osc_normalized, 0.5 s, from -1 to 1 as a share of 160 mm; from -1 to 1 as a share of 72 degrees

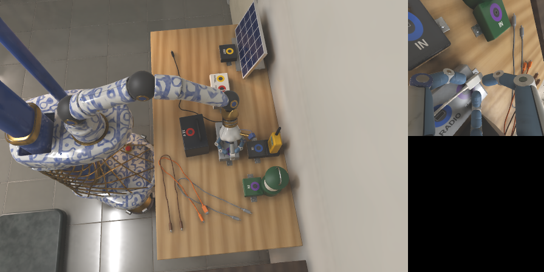R 645 -175 845, 0 -58 -82, -88 -39 27, 31, tips 0 -27 132, 17 10 132, -19 12 132. Base. Camera 519 -564 2034, 2 38 -93, 100 -10 -2

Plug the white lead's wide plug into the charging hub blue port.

[0.004, 0.048, 0.005, 0.000, 0.000, 0.000, 0.70, 0.000, 0.031, -0.011, -0.030, -0.017, -0.019, 0.057, -0.028, -0.023, 0.000, 0.000, 0.000]
